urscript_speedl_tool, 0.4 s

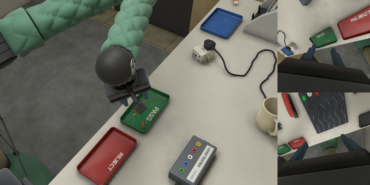R -216 519 156, 0 100 0, -68 0 -73, 110. L -12 654 556, 20 92 33, -94 27 -19, 50. Camera 820, 0 75 66, 100 0 0

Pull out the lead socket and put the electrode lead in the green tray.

halt
